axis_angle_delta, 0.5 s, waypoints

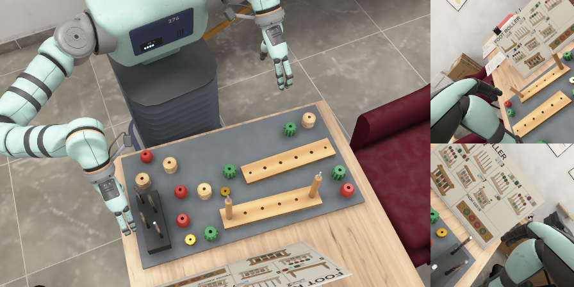R 576 -277 204, 0 0 -100, 100 -7 0, 77, tips 13 -6 104, 18 84 106, 3 84 105. L 455 164 316, 0 0 -100, -100 0 0, 81, tips 13 10 103, 18 -89 104, 3 -90 105. Camera 990 -202 1077, -47 18 -86, 43 90 -5

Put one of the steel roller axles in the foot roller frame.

right position: -0.8 2.8 -1.8; rotation: -0.03 -0.03 -1.00 7.4; gripper: 3.1; thumb: 0.0 2.5 0.0; index: 0.0 -2.3 0.0; middle: 0.0 -2.4 0.0
left position: 0.0 0.0 0.0
